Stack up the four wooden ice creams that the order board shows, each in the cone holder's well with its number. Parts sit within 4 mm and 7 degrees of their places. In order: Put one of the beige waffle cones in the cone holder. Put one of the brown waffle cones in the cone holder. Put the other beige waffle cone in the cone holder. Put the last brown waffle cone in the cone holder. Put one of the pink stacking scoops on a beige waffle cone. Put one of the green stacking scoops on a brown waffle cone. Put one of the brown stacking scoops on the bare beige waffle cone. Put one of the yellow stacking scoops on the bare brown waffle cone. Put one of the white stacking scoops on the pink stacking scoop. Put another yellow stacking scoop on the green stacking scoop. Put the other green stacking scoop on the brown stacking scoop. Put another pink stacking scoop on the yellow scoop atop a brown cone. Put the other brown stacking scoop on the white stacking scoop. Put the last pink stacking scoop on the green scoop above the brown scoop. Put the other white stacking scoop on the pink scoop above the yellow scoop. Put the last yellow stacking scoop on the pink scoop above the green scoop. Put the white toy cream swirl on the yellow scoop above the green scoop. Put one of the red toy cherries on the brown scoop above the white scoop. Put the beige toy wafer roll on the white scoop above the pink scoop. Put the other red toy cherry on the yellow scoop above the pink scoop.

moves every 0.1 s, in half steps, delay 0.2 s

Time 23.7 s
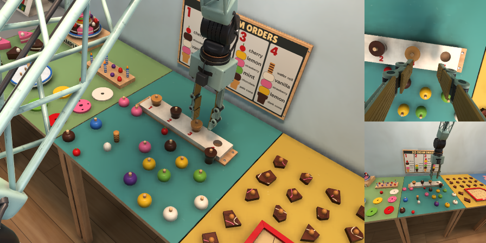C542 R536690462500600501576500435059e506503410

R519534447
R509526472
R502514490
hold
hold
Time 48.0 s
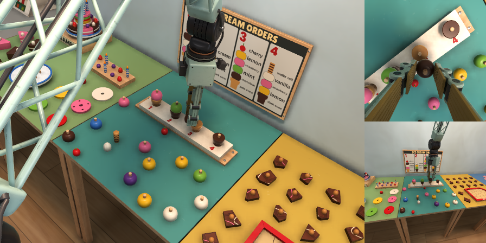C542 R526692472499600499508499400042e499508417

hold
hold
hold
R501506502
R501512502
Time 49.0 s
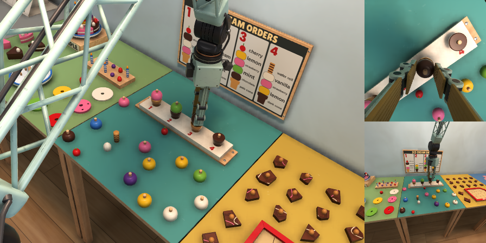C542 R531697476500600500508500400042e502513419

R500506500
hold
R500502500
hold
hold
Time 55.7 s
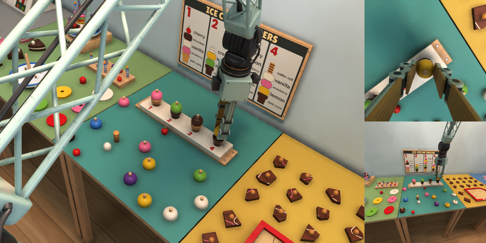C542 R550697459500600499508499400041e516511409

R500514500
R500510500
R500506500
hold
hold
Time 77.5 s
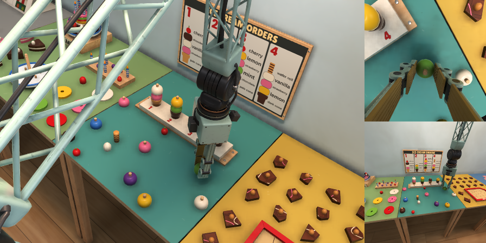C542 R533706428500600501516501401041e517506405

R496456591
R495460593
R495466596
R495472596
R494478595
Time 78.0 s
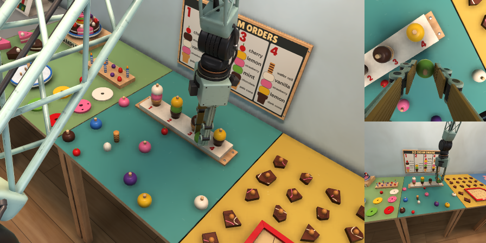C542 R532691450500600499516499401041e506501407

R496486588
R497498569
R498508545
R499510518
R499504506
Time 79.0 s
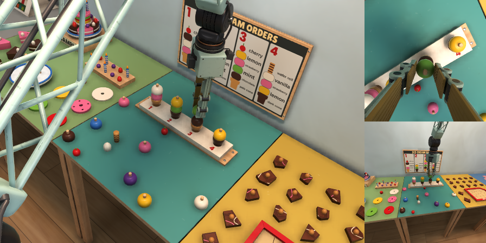C542 R531688476500600500517500401041e500507415

R502514499
R500514500
R500514500
R499512498
hold
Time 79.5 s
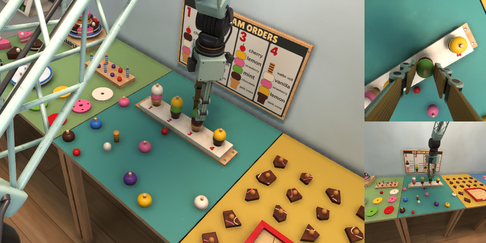C542 R531691476500600500517500401041e501509416

R500502500
hold
hold
R500502500500500500514
hold
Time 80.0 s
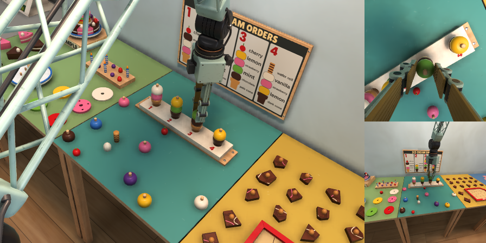C542 R531693476500600500517500401041e501510417

hold
hold
hold
hold
R500486500
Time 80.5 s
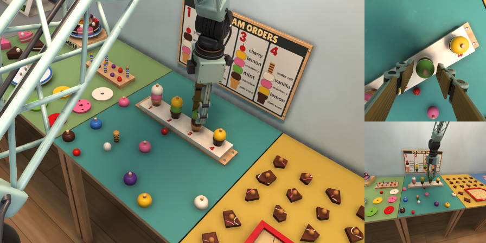C542 R531693476500600500517500401056e502510417

R500462500
R487446493500500500503
R465448482
R438472470
R420502461
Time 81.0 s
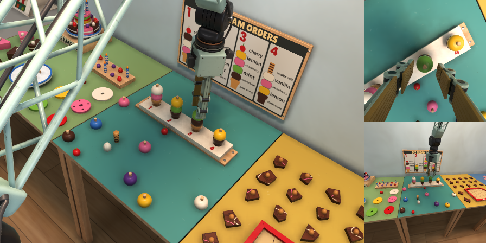C542 R529685475500600500516500401056e500505414

R411528456
R409536457
R411538456
R412544458
R416548460
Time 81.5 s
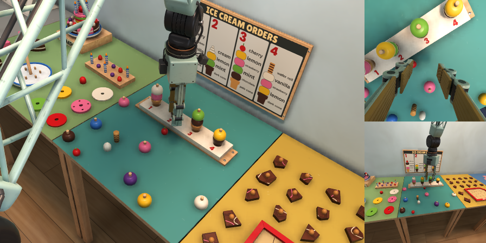C542 R508688464501600501516501401059e488498414

R422548463
R437544469
R457540478
R477528488
hold
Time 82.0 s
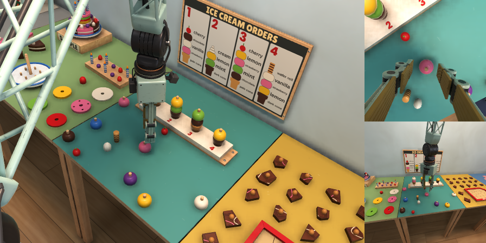C542 R488700455501600500517500401059e478502421

hold
hold
hold
R500526497
R500548497
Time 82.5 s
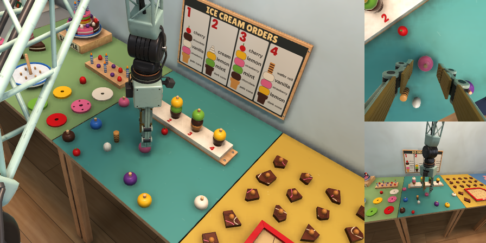C542 R486703454500600500517500401059e477505423

R500554500
R500540500
R500526500
R500516500
hold
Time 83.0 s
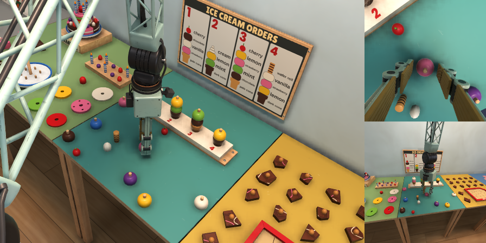C542 R486713454500600499517499401059e478513428

hold
R500500500
R500500500500500500473
hold
hold
hold
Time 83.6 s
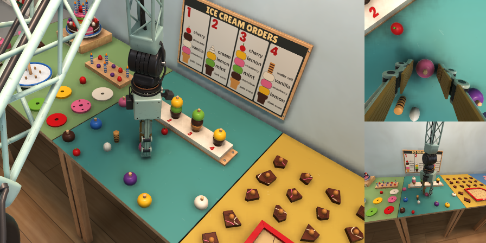C542 R486714454500600500517500401059e479515429

hold
hold
hold
hold
R504476499
R513450500
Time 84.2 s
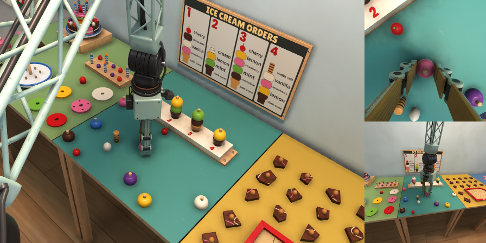C542 R486714454500600500517500401041e479515429

R537432504
R563432508
R582436509
R590442507
R596452510
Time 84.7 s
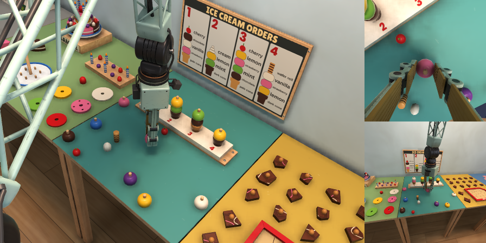C542 R493702455500600500517500401041e482505421

R597460509
R600464512
R601466511
R603472510
R603478510
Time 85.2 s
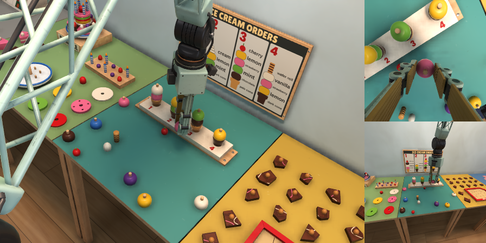C542 R518689457498600500517500401041e497498411

R598488511
R590498510
R567514507
R541526503
R517520502
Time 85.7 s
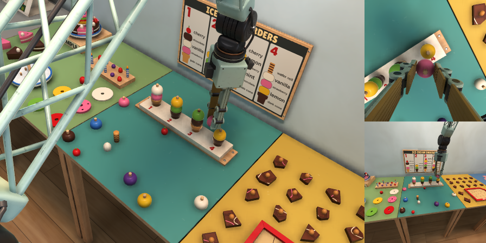C542 R544684459498600499517500401041e511501405

hold
hold
hold
hold
hold
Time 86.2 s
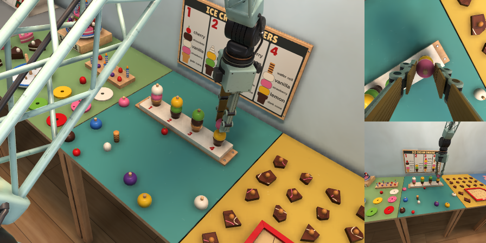C542 R550687460500600500517500401041e514504406

R499508498
R499514498
R500516500
R500514500
R502514499
R502514499
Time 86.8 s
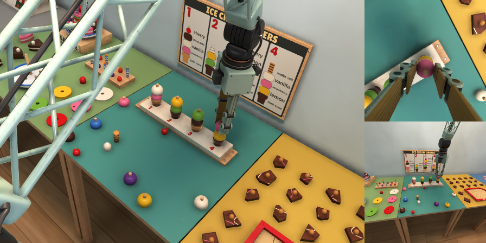C542 R550690459500600500517500401041e514506406

R500508500
R500504500
hold
hold
hold
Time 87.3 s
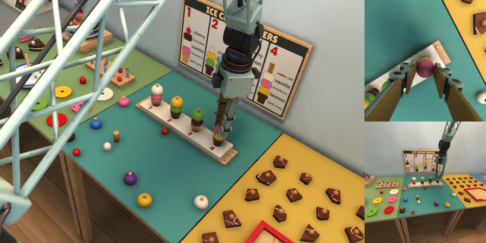C542 R550692459500600500517500401041e515508407

R500502500500500500514
hold
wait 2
R499496498
R494474499
R484450500
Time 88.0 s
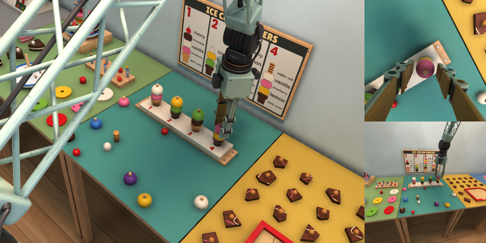C542 R550693459500600500517500401056e515508407

R453440502
R420450503500500500503
R399466502
R392480500
R390492501
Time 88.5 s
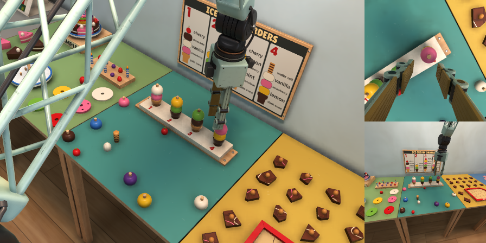C542 R541682460500600501516501401056e507498405

R389498502
R389502502
R388506500
R388508500
R389508502
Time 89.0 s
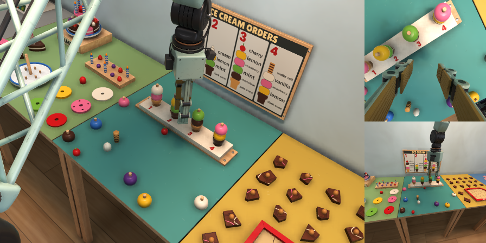C542 R511679460501600501516500401059e488491408

R392512502
R390514501
R389516499
R390516501
R390518501
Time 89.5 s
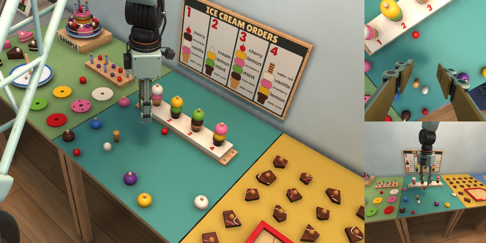C542 R482682460501600500516500401059e469490414

R392518502
R390520501
R390522501
R390524501
R393526501
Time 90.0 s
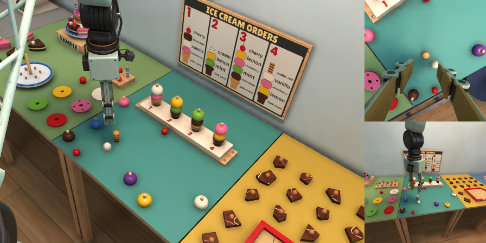C542 R453687461501600500516500401059e448492419

R395528500
R403530501
R426530500
R452524500
R476514502
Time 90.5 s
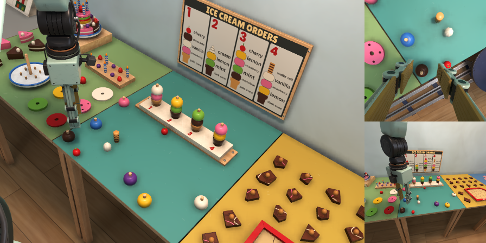C542 R425694461502600500516500401059e427497423

hold
hold
hold
R503522500
R504546499
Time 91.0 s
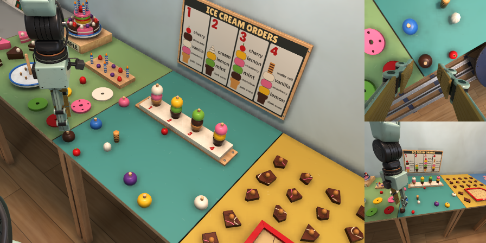C542 R418697461500600500516500401059e422500425

R503560500
R501556502
R500548500
R502542499
R500526500
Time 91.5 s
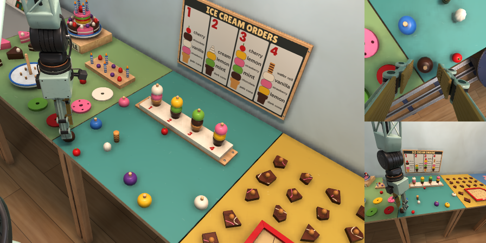C542 R419708461500600500516500401059e422509431

R500514500
hold
R500500500
hold
R500502500500500500473
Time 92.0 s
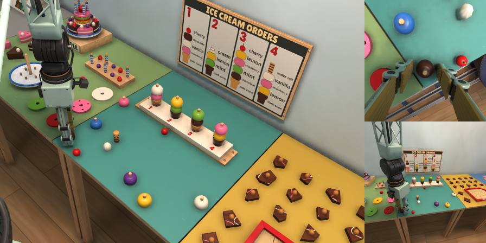C542 R419714461500600500516500401059e422515434

hold
R500500500
hold
hold
hold
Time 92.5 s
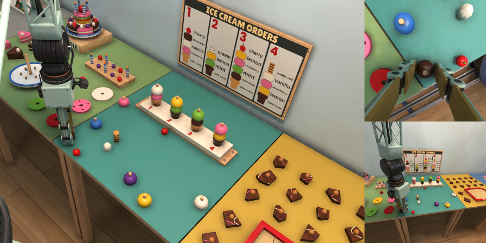C542 R419714461500600500517500401042e422515434

hold
hold
R507478505
R517456512
R540442524
R563446540
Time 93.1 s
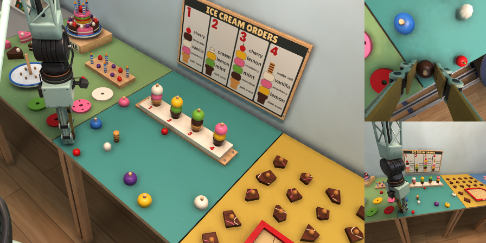C542 R419713462500600500517500401041e423514433

R578450550
R581454553
R581456553
R581458550
R583460552
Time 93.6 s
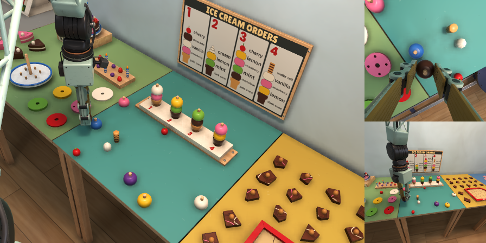C542 R435699472499600499517500401041e437504429

R584462553
R584464553
R584464553
R584466553
R585468555
